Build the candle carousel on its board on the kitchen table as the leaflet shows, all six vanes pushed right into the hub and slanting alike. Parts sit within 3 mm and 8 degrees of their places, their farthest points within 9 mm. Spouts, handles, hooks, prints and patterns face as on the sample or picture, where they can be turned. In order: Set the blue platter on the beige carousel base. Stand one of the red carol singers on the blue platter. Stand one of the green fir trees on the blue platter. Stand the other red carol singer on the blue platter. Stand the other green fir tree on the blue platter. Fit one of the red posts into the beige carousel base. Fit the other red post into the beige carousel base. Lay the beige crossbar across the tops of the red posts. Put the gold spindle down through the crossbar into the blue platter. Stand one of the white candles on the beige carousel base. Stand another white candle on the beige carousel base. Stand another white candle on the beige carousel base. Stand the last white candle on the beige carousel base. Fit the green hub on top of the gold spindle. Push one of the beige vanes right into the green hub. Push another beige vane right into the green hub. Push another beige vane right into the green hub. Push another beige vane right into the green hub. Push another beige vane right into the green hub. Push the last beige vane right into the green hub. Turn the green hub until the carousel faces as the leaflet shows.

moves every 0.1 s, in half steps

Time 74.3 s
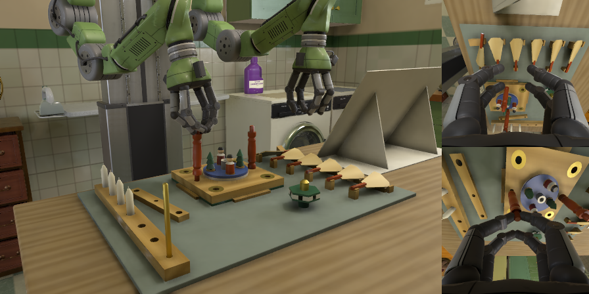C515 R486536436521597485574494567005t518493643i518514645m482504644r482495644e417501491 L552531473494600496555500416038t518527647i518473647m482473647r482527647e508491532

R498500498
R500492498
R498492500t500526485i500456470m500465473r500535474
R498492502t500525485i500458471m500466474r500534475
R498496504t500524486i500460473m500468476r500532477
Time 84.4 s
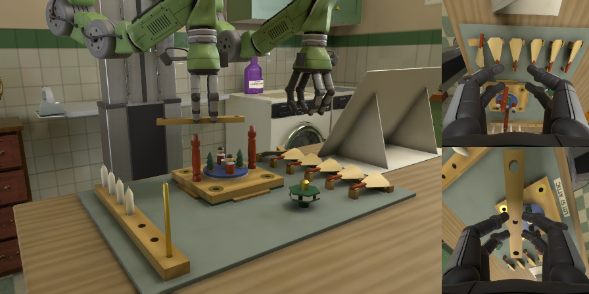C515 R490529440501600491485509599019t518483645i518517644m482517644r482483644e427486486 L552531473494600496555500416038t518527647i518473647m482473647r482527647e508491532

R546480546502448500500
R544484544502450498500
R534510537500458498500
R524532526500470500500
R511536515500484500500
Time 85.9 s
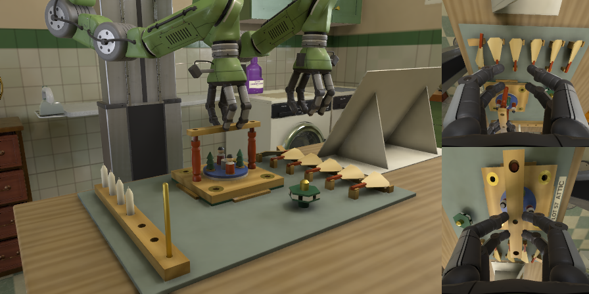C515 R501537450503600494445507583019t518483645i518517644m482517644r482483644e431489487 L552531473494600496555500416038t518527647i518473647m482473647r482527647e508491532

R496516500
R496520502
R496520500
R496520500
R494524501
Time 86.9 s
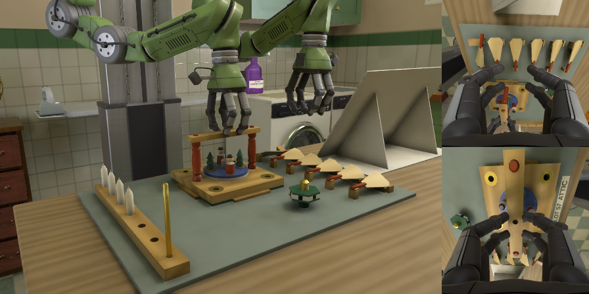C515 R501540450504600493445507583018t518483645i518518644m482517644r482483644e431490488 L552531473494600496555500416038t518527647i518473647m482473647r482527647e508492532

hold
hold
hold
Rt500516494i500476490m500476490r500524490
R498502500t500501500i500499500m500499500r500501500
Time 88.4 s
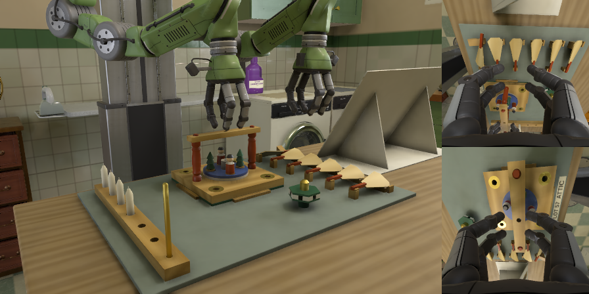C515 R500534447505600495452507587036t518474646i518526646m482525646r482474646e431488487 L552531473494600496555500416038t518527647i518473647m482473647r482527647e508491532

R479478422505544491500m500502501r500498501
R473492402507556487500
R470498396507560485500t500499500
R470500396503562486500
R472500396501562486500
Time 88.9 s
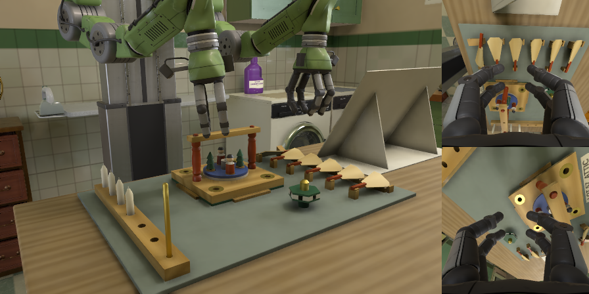C515 R494532420514599496504504600038t518473646i518527646m482527647r482473647e432490476 L552531473494600496555500416038t518527647i518473647m482473647r482527647e508491532

R473498398499562486500
R473498398497562486500
R473500398495560484500
R473500398493560485500
R473500398493562487500
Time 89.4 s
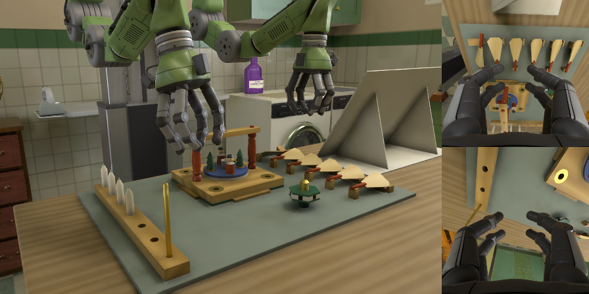C515 R487532391521596483559502581038t518473646i518527646m482527647r482473647e432492465 L552531473494600496555500416038t518527647i518473647m482473647r482527647e508491532

R473500400491562487500
R475500400487562489500
R475502402487560491500
R477506406487558491500
R484528429489544493500
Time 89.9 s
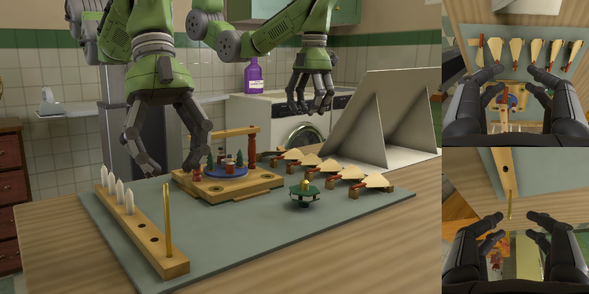C515 R481534363515592463593499537038t518473646i518527646m482527647r482473647e434490453 L552531473494600496555500416038t518527647i518473647m482473647r482527647e508491532

R492550459492526497500
R497550484494512501500
R500534500
R501516506
hold
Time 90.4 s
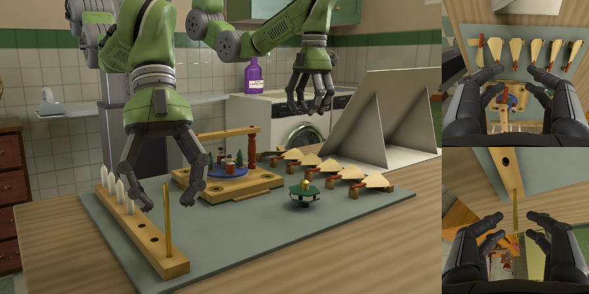C515 R480543359512591460596500529038t518473646i518527646m482527647r482473647e434492452 L552531473494600496555500416038t518527647i518473647m482473647r482527647e508491532

R500500504
hold
hold
hold
R498496502
R500494502
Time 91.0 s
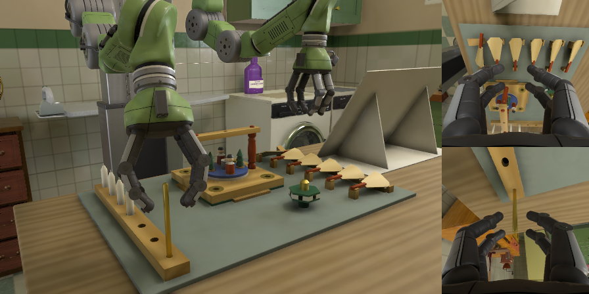C515 R480544359512591460596500530038t518473646i518527646m482527647r482473647e434492452 L552531473494600496555500416038t518527647i518473647m482473647r482527647e508491532

R500494502
hold
hold
hold
Rt500504500i500496500m500495500r500505500
hold
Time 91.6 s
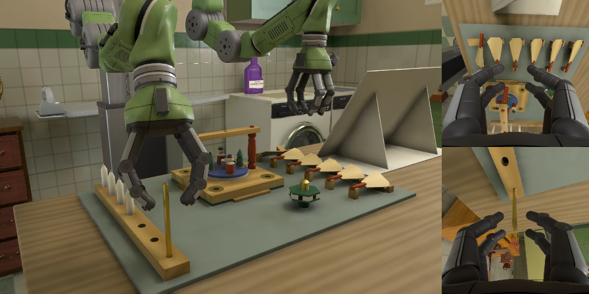C515 R480543359512591460596500530035t518475646i518525646m482525647r482475647e435492452 L552531473494600496555500416038t518527647i518473647m482473647r482527647e508491532

Rt500504500i500496500m500495500r500505500
Rt500504500i500496500m500495500r500505500
Rt500504500i500496500m500495500r500505500
Rt500504500i500496500m500495500r500505500
Rt500504500i500496500m500495500r500505500
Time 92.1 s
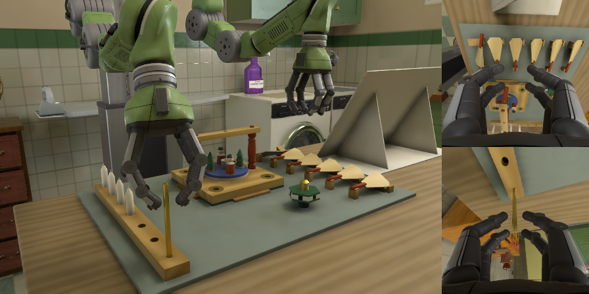C515 R480543359512591460596500530023t518481646i518519646m482518647r482482647e435492452 L552531473494600496555500416038t518527647i518473647m482473647r482527647e508491532

Rt500504500i500496500m500495500r500505500
Rt500504500i500496500m500495500r500505500
Rt500504500i500496500m500495500r500505500
Rt500504500i500496500m500495500r500505500
Rt500504500i500496500m500495500r500505500
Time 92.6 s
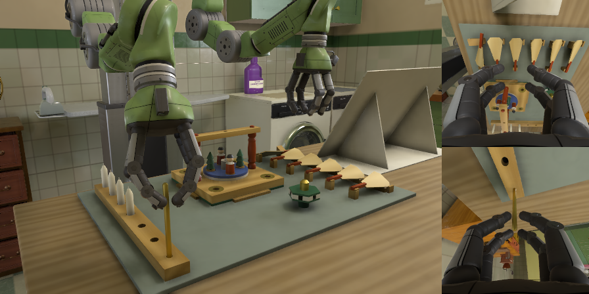C515 R480543359512591460596500530011t518487646i518514646m482511647r482489647e435492452 L552531473494600496555500416038t518527647i518473647m482473647r482527647e508491532

Rt500504501i500496501m500495500r500506500
Rt500504501i500496501m500494500r500506500
Rt500505500i500495500
Rt500506497i500490496m500491496r500509496
Rt500519489i500472484m500473483r500527483
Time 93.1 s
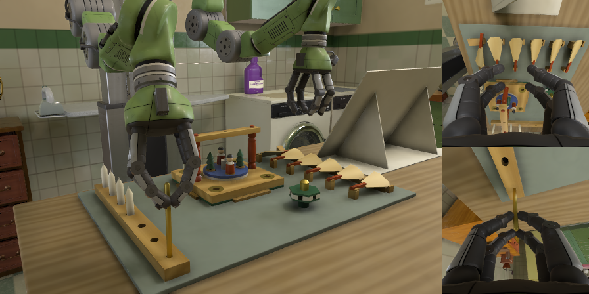C515 R480543359512591460596500530003t518491647i518510647m482506647r482494647e435492452 L552531473494600496555500416038t518527647i518473647m482473647r482527647e508491532

Rt500529480i500458469m500460468r500541468
R498498502t500532478i500455464m500457463r500543463
Rr500543463
hold
Rr500543464
R498492502
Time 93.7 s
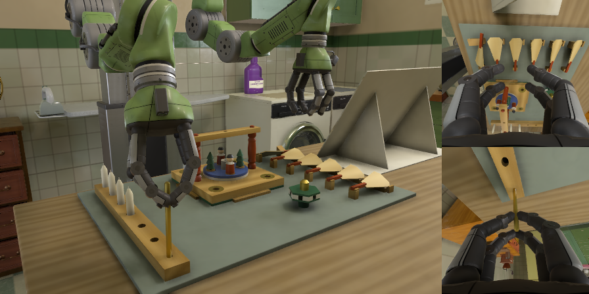C515 R480543359513591460596500530000t518493645i518510646m482504645r482495646e434492452 L552531473494600496555500416038t518527647i518473647m482473647r482527647e508491532

R498480502
R501460506
R501438514500498500500
R507436537500496500500
R516450571500494500500
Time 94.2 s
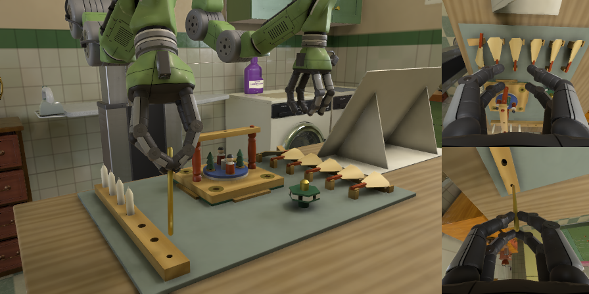C515 R481531365514591460595500532000t518493645i518510646m482504645r482495646e434490454 L552531472494600496555500416038t518527647i518473647m482473647r482527647e508491532

R520464593500494500500
R523468600500492500500
R525470600500492502500
R525472600502492502500
R525472598502492500500
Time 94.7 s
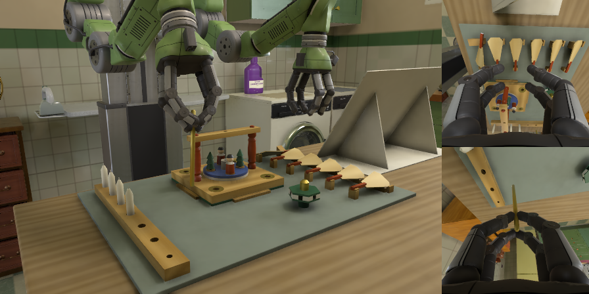C515 R488522391516590460592500538000t518493645i518510646m482504645r482495646e432495469 L552531473494600496555500416038t518527647i518473647m482473647r482527647e508491532

R523472598502492500500
R523472598502492502500
R523472600500492502500
R523472600500492502500
R523472600502492500500
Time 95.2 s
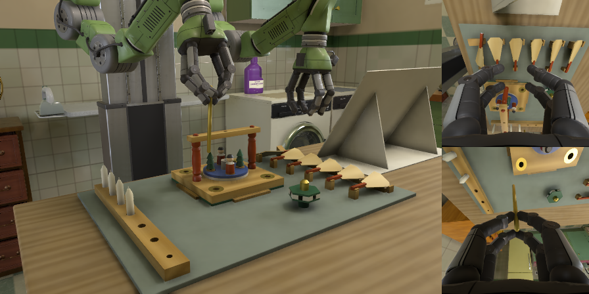C515 R494515418518590461589501545000t518493645i518510646m482504645r482495646e429496482 L552531473494600496555500416038t518527647i518473647m482473647r482527647e508491532

R523472598502490500500
R523472598502490502500
R523472594502492502500
R520476587500494500500
R514486567500494500500
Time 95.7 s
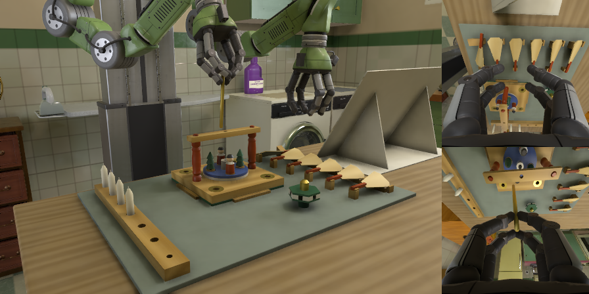C515 R500508443521590463586501551000t518493645i518510646m482504645r482495646e428493490 L552531473494600496555500416038t518527647i518473647m482473647r482527647e508491532

R508502539
R504510518t500530480i500455463
R501506506
hold
hold
